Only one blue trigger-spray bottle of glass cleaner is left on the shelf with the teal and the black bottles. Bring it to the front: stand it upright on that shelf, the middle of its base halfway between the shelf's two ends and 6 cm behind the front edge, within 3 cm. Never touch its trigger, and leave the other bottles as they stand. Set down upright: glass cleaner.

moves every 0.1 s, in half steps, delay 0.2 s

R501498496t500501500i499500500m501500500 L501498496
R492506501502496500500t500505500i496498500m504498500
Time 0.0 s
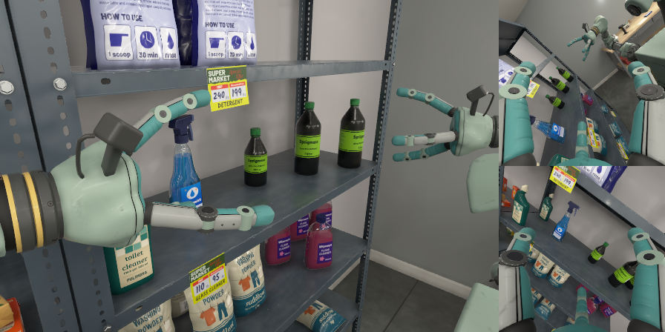C519 R576539416410507542542497591142t500418647i571541647m429541647e669587416 L488533336576507565562522425142t500582647i571459647m429459647e440598292

R477518506506490499500
R452534516514482499500t500504500i496498500m504498500
R430548526521476498500t500503500i497498500m503498500
R409556532525474496500t500503500i497498500m503498500
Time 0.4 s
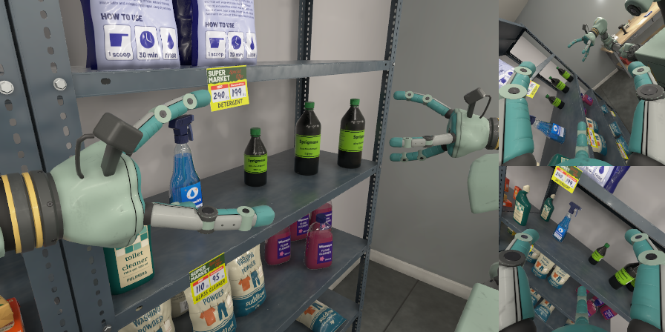C519 R573542417408506539538494592137t500423647i566539647m434539647e665590420 L488533336576507565562522425142t500582647i571459647m429459647e440598292

R394560535529474497500t500499500i499499500m501499500
R386558534531478496500t500509502i487492503m513492503
R385554530532480494500t500501500i500500499m500500499e451524532
R383548527532484492500t500509502i488493502m512493502e434518541
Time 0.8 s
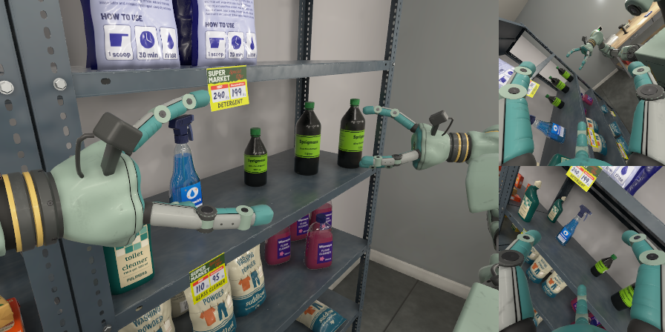C519 R557551423404503526525480595128t500426647i562536648m438536648e655601429 L488533336576507565562521425142t500582647i571459647m429459647e440598292

R380546525530486491500t500497499i506503498m494503498e400528555
R373544526532490490500
R367546524531492487500
R366544522533494486500t500498499i503502499m497502499
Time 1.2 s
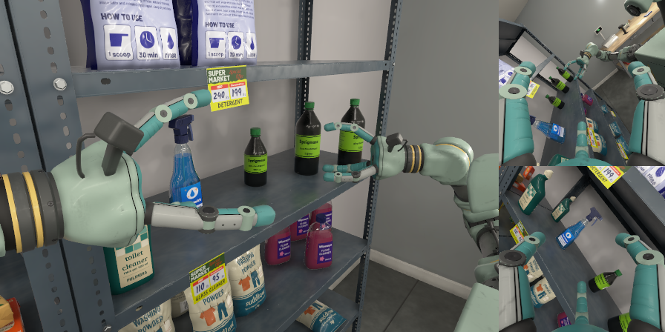C519 R538558427402504519516463592124t500429648i560534648m440534648e643604435 L489533336576507565562522425142t500582647i571459647m429459647e440598292

R366542520532496483500
R367538518533498484500
R366536520532500481500
R366534520532502481500
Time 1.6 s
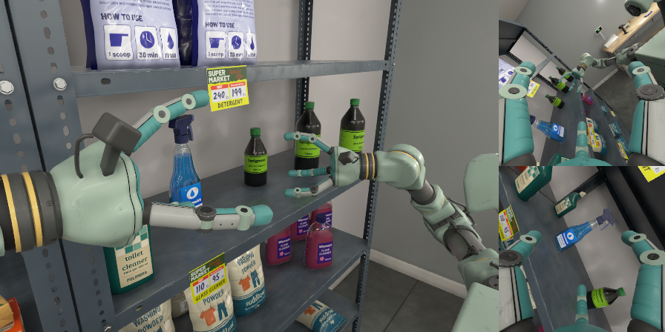C519 R517566431402508517510447584129t500427647i563536647m437536647e623607442 L488533336576507565562521425142t500582647i571459647m429459647e440598292

R366534522532504479500
R370530523532504479500
R380524523530506479500
R397518520526506480500
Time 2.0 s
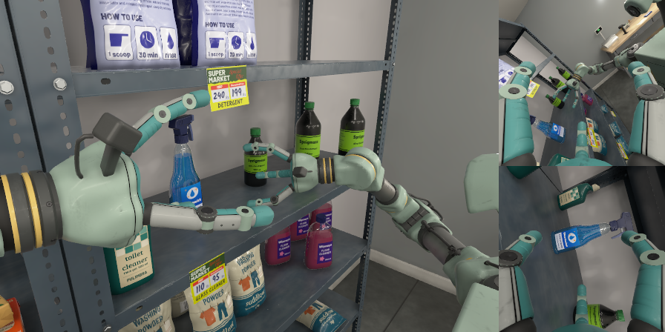C519 R496571435403515520505432574129t500427647i563536647m437536647e604605444 L488533336576507565562522425142t500582647i571459647m429459647e440598292

R420510516521506484500
R443506512515504486500
hold
hold
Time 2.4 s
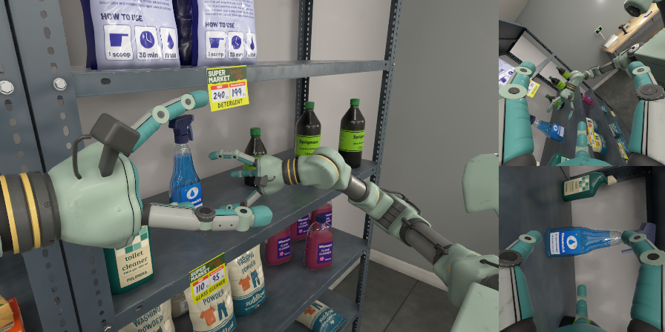C519 R481574438406522525500423564130t500427647i563536647m437536647e591601444 L488533336576507565562521425142t500582647i571459647m429459647e440598292

hold
hold
hold
hold
R503496496
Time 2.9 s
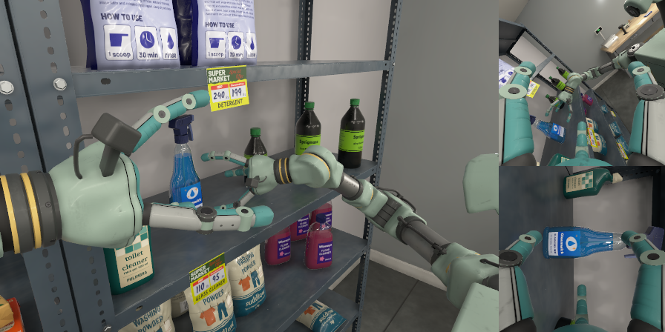C519 R479575439406523526498423563130t500427647i563536647m437536647e589600444 L488533336576507565562522425142t500582647i571459647m429459647e440598292

R503494496
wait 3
R489498502
R472498509502500500500
R448500515
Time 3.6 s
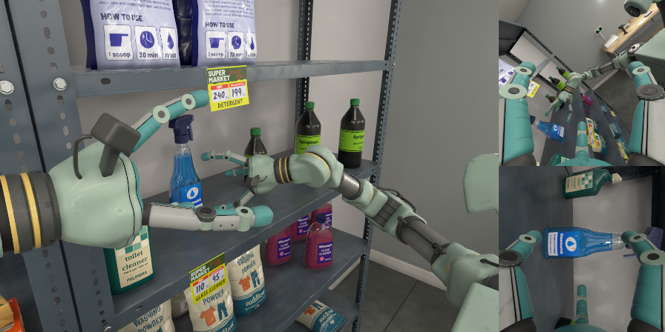C519 R479574438406523526498423563130t500427647i563536647m437536647e589600444 L488533336576507565562522425142t500582647i571459647m429459647e440598292

R429504522
R414506525e424508482
R406508527t500505500i497498500m503498500e413512476
R402508527t500513500i490494500m510494500
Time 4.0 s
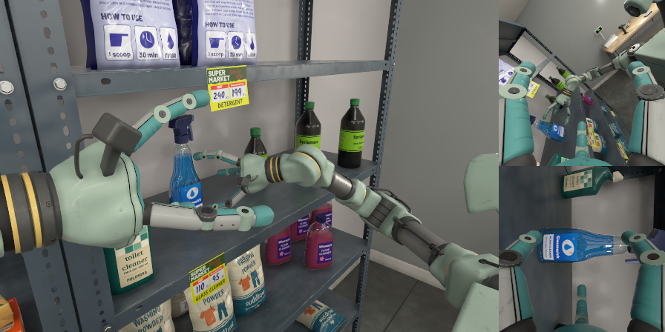C519 R471575441406523526498422563130t500427647i563536647m437536647e581600442 L488533336576507565562522425142t500582647i571459647m429459647e440598292

R404508527i490494500m510494500
R414508523t500508500i490494500m510494500
R429508520t500504500i490494500m510494500
R446504515t500503500i490494500m510494500
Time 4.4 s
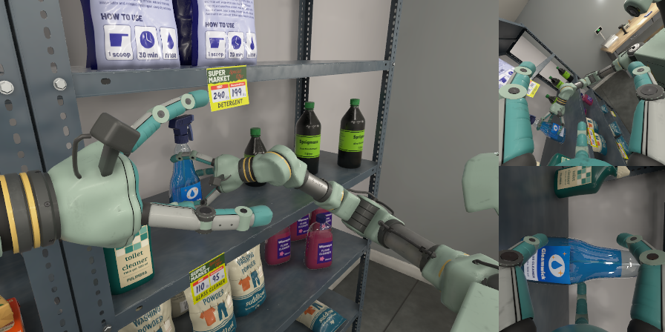C519 R457576445406523526498422563110t500437647i555532647m445532647e571600439 L488533336576507565562521425142t500582647i571459647m429459647e440598292

R464502510t500505500i490494500m510494500
R481500505t500508500i490494500m510494500
Rt500509500i496498500m504498500
Rt500509500i495498500m505498500
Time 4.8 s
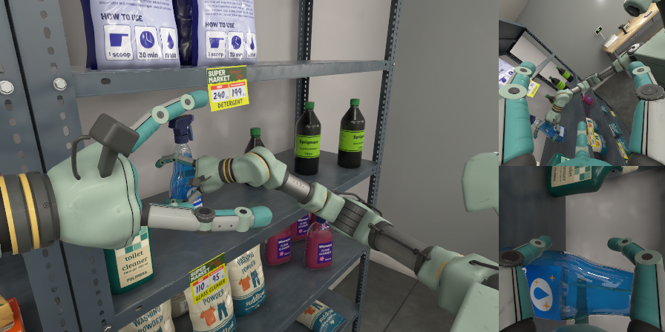C519 R446578448406523526498422563087t500444647i542524647m458524647e562600435 L488533336576507565562521425142t500582647i571459647m429459647e440598292

Rt500502500i495498500m499501500
hold
Ri496497500
Ri495497500
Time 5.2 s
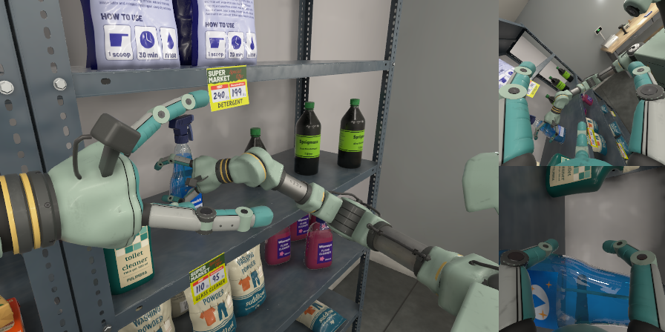C519 R446578448406523526499422563075t500452647i537522647m461522647e562600435 L488533336576507565562522425142t500582647i571459647m429459647e440598292

hold
Ri495497500
Ri495497500
Ri495497500
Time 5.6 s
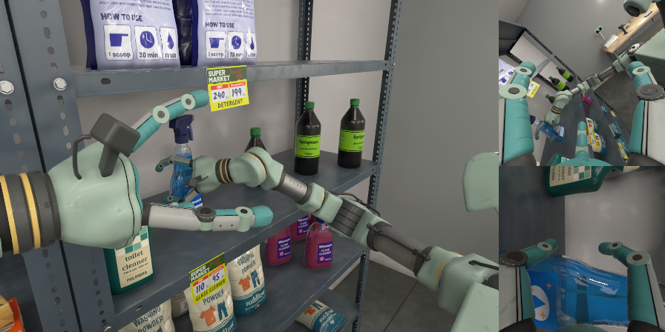C519 R446578448406523526499422563073t500450647i532518647m460523647e562600435 L488533336576507565562522425142t500582647i571459647m429459647e440598292

Ri495497500
Ri495497500
Ri495497500
Ri495497500
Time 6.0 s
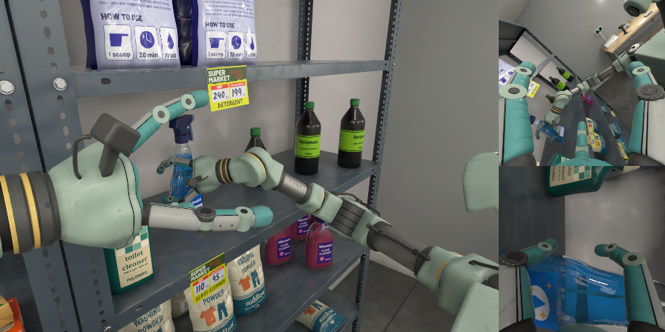C519 R446578448406523526498422563068t500450647i526515647m460523647e562600435 L488533336576507565562522425142t500582647i571459647m429459647e440598292

Ri495497500
Ri495497500
Ri495497500
Ri495497500
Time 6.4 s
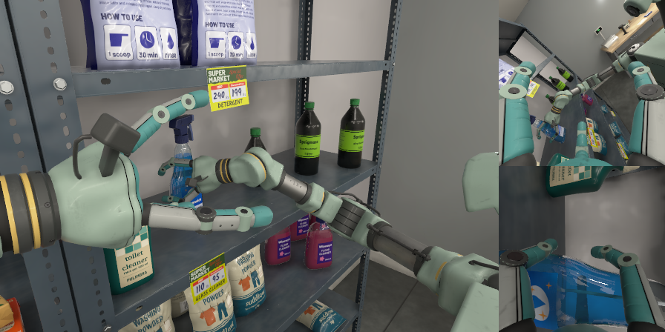C519 R446578448406523526498422563063t500450647i520511647m460523647e562600435 L488533336576507565562522425142t500582647i571459647m429459647e440598292

Ri495497500
Ri495497500
Rt500506499i493496496m508495499
Rt500518497i482490488m521488495
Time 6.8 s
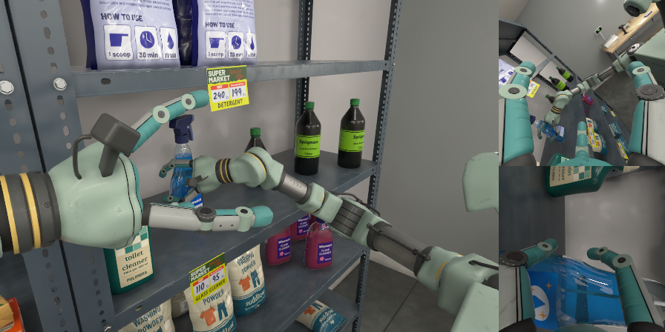C519 R446578448406523526498422563059t500450647i515508647m460523647e562600435 L488533336576507565562522425142t500582647i571459647m429459647e440598292

R502498500t500527493i473485478m533481487
Rt500525493i477487481m529483488
R502496500t500522494i487495492m520487493
R502492498m513489497
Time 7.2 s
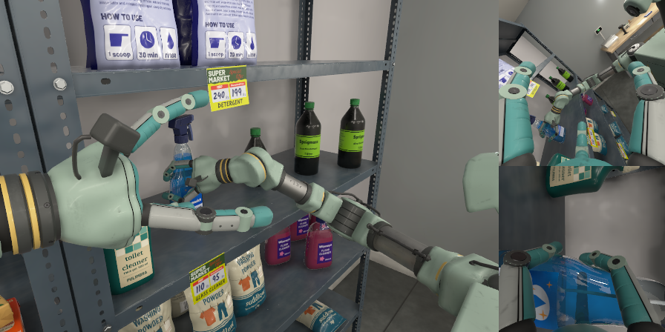C519 R446578448406523526499422563031t500461645i501498638m475516641e562600435 L488533336576507565562522425142t500582647i571459647m429459647e440598292

R502486498t500518495i485495489m516489496
R500476498
R503468496
R505468497
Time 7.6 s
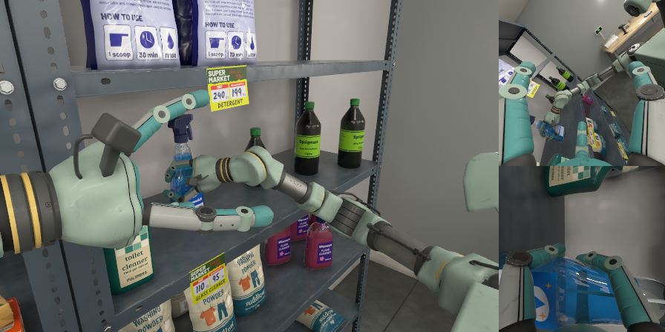C519 R445577449406523526498422563029t500464644i501496638m476515640e561599435 L488533336576507565562521425142t500582647i571459647m429459647e440598292

hold
R507482495
R507488497
hold
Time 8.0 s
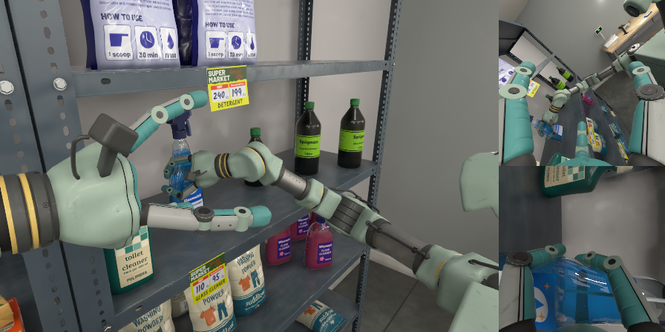C519 R445574448406522526499422563030t500464644i501495637m476514640e561597434 L488533336576507565562521425142t500582647i571459647m429459647e440598292

R504494499500500498500
R506494499
R518494503
R531494508500502498500
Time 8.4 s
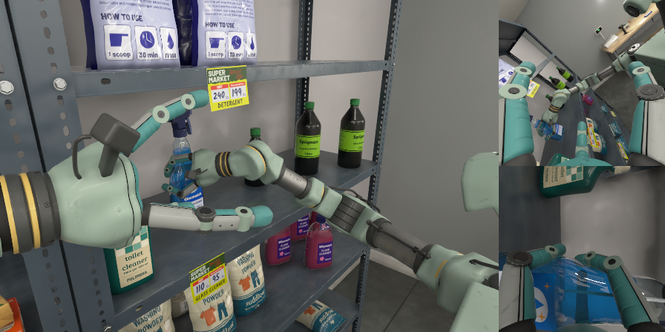C519 R445573448406522526499422563030t500464644i501495637m476514640e561597434 L488533336576507565562522425142t500582647i571459647m429459647e440598292

R552494516
R569496523500504498500
R588496530
R603496537500504498500e578516529
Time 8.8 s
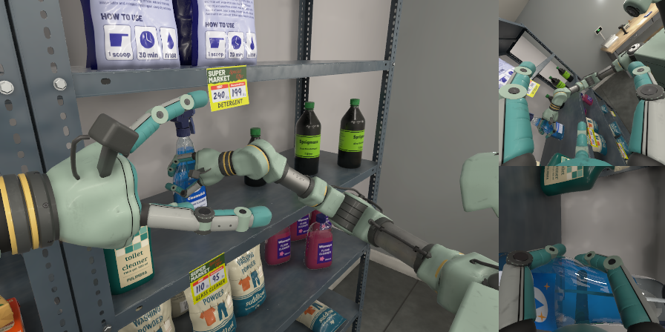C519 R448573450406523527499422563030t500464644i501495637m476514640e564597436 L488533336576507565562521425142t500582647i571459647m429459647e440598292

R614494541500504498500
R620494542500506498500
R624494545
R626494545500506498500
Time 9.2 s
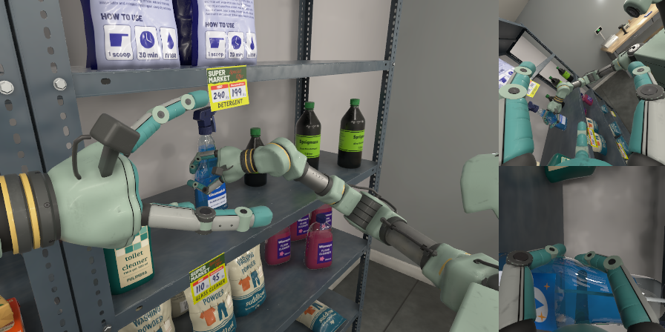C519 R463573455407523529500422563030t500464644i501495637m476514640e576599441 L488533336576507565562522425142t500582647i571459647m429459647e440598292

R626496545
R626496544500506498500
R624496543
R620496542500506498500
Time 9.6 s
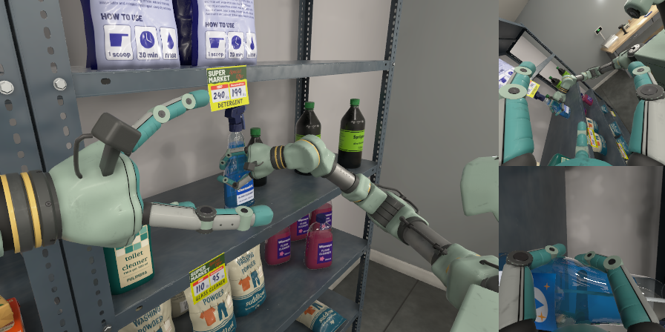C519 R482573463408523532502422563030t500464644i501495637m476514640e594600444 L488533336576507565562522425142t500582647i571459647m429459647e440598292

R609496538
R595500534
R573510524
R554518516
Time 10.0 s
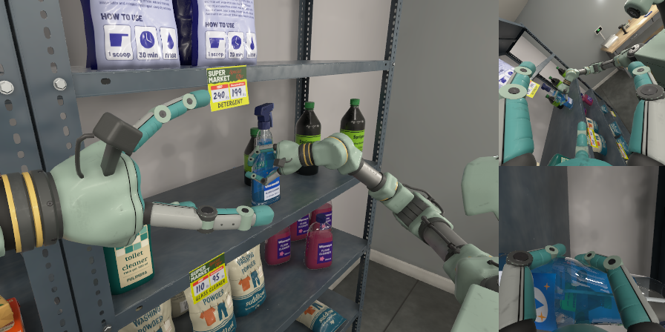C519 R502573471409523534504422562030t500464644i501495637m476514640e614601444 L488533336576507565562522425142t500582647i571459647m429459647e440598292

R533520508
R516516501
R507508497
hold
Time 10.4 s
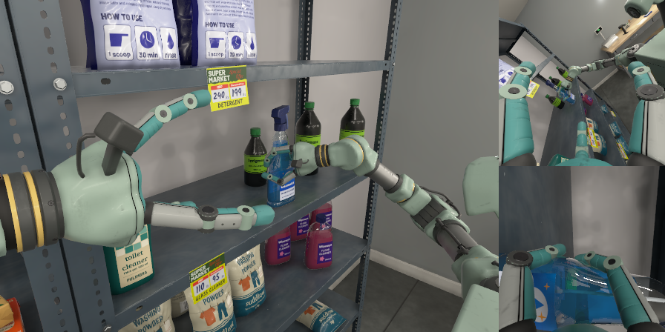C519 R511577475409523535504422562030t500465644i500495637m476514640e621603443 L488533336576507565562522425142t500582647i571459647m429459647e440598292

hold
hold
hold
R498502498498500500500t500511498i492499495m513491498
